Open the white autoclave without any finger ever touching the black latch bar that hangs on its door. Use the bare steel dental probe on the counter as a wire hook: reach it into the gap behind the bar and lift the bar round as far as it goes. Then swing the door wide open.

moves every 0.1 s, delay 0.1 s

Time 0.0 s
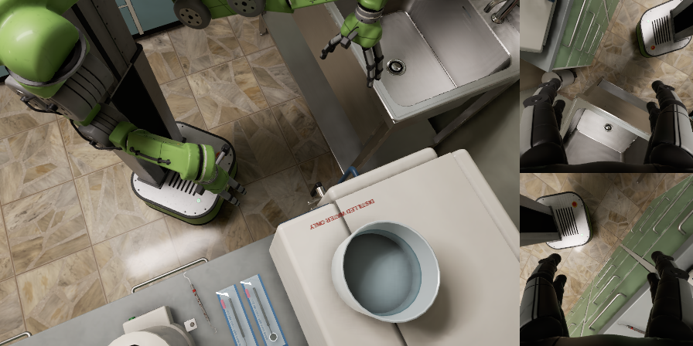C572 R474747323509599509586497449126t518426647i518574647m482574647r482426647e404711350 L563703392498598480425512566126t518574647i518426647m482426647r482574647e496672424

R499500500 L499499500
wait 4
R499499501
hold
hold
hold
R499500499
R498500496499498500500t500506500i500494500m500494500r500506500
R498501494497496501500t500512500i500489500m500489500r500511500
R500501493494494503500t500511500i500489500m500489500r500511500
R503500493491492504500t500509499i500490499m500490499r500510499
R504500496488490506500t500506500i500489500m500489500r500511500
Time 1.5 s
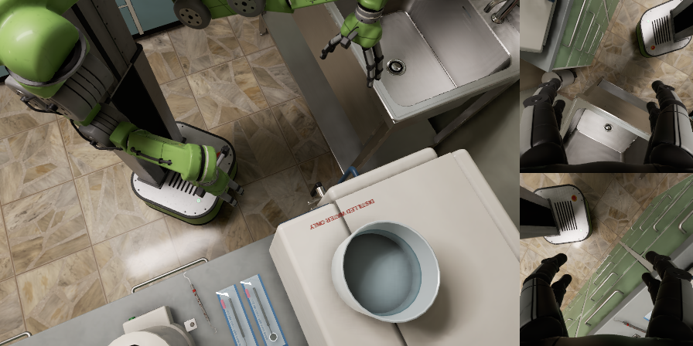C572 R474747320506600505589497454110t518437647i518563647m482563647r482437647e405710350 L563703392498598480425512566126t518574647i518426647m482426647r482574647e496672424

R505499499487491507500t500505500i500489500m500489500r500511500e509498494
R506498501487491508500t500505500i500488500m500488500r500512500e511500494
R508497500486492508500t500507500i500489498m500489498r500511498e513499495
R508497500486492509500t500508500i500489493m500489493r500511493e515497496
R508496499487492509500t500508500i500488487m500488487r500512487
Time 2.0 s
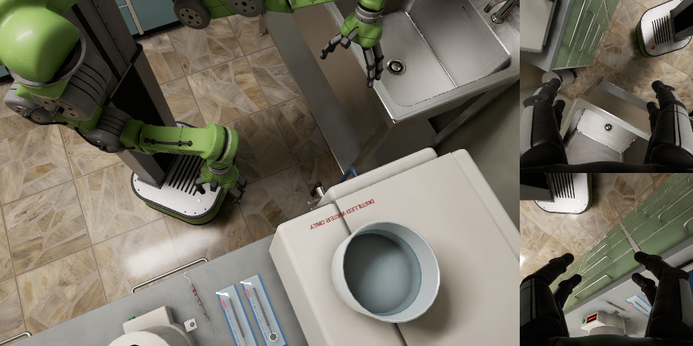C572 R477747318493598482595501470084t518447647i518546646m482546646r482454646e410709347 L563702392498598480425512566126t518574647i518426647m482426647r482574647e496672424

R509495497488491509500t500509497i500488486m500488486r500512486
R510494494488491510500t500509494i500489491m500489491r500511491e520494499
R510493489489491511500t500509490i500489496m500489496r500511496
R510492483491491512500t500511487i500490499m500490499r500510499e522496499
R508492472494490512500t500511490i500494499m500494499r500506499e522500497
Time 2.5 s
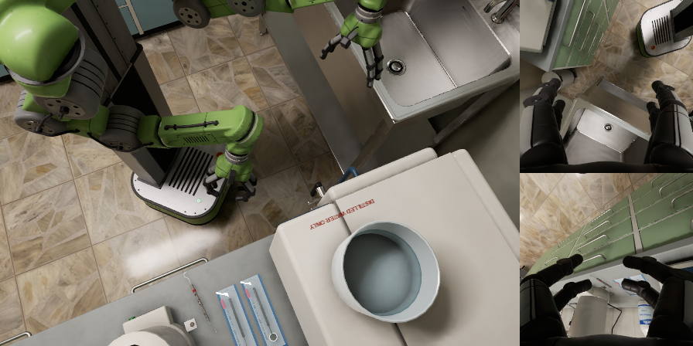C572 R482744315480589458598515484050t518461641i518528631m482528631r482472631e420705346 L563703392498598480425512566126t518574647i518426647m482426647r482574647e496672424

R506492461498489512500t500509495i500494500m500494500r500506500
R501494453504488510500t500507498i500496500m500496500r500504500
R496497448508489507500t500507499 L498499500
R490501446511489504500t500506500
R485504446514490502500t500505500
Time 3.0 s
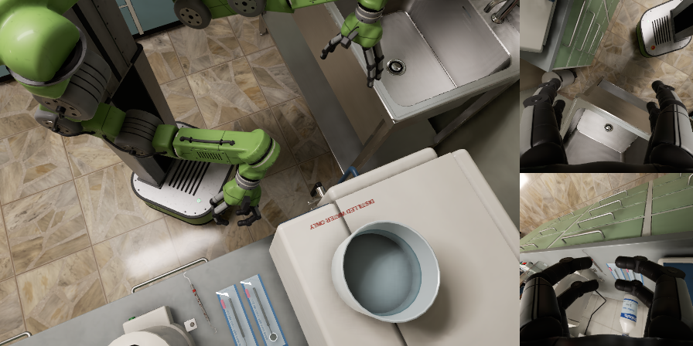C572 R484741293472584454594534504027t518476631i518519631m482519631r482481631e429705342 L563703392498598480425512566126t518574647i518426647m482426647r482574647e496672424

R481506449515490500500t500500499i500498499m500498499r500502499
R479509451515491498500t500503498i500492497m500492497r500508497
R476511453515491496500t500502500i500501500m500501500r500499500e499498477
R472514455515491495500t500502501i500502501m500502501r500498501e497496476
R469517458514491494500e495499475
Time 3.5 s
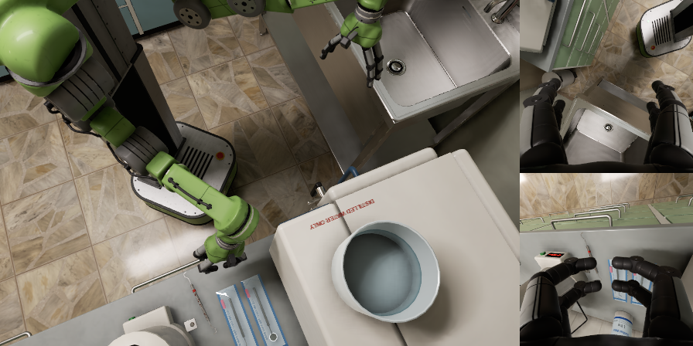C572 R475745267478594475591529530017t518481630i518515629m482515629r482485629e431705330 L563703392498598480425512565126t518574647i518426647m482426647r482574647e496672424

R469519461513491494500e495502474
R473520470510493494500e495503478
R479519479507495495500
R487514489503497497500
R495508496501499498500
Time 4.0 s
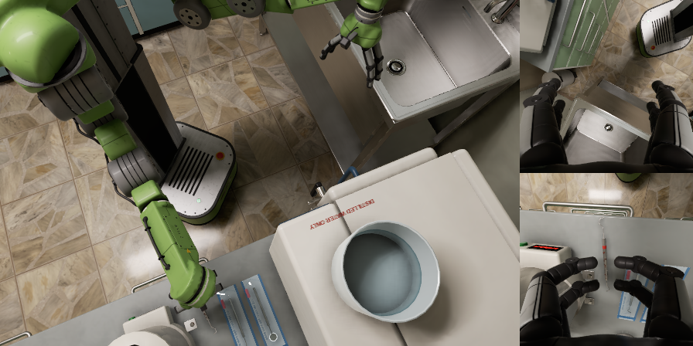C572 R461756249489599494588512547020t518482631i518518631m482518631r482482631e428705318 L563703392498598480425512566126t518574647i518426647m482426647r482574647e496672424

R498504500
hold
hold
hold
hold
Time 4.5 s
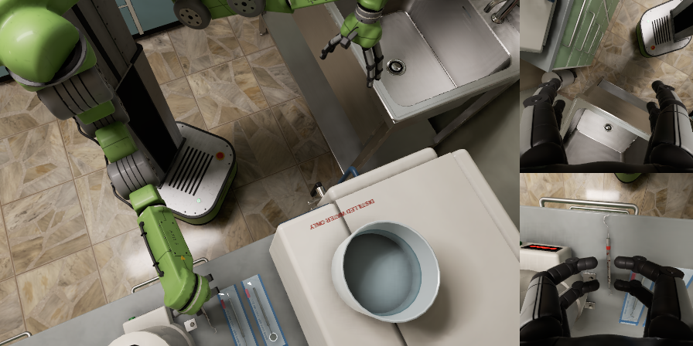C572 R460758248491599495587510548020t518482631i518518631m482518631r482482631e428707317 L563703392498598480425512566126t518574647i518426647m482426647r482574647e496672424

hold
R499498502
hold
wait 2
R500502499
R501507497
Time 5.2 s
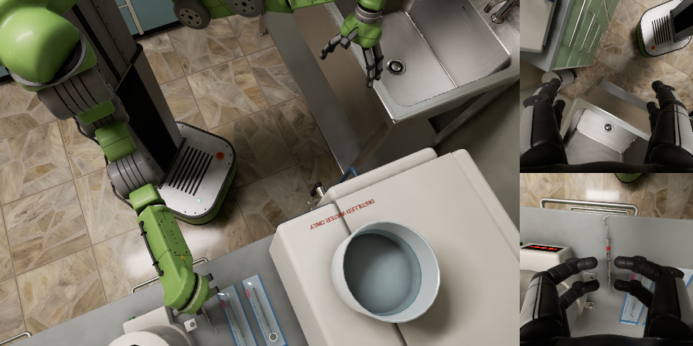C572 R460758248491599495587510548020t518482631i518518631m482518631r482482631e428706318 L563703392498598480425512566126t518574647i518426647m482426647r482574647e496672424

R502513494
R504518491
R504522490
R504522491
R502520495
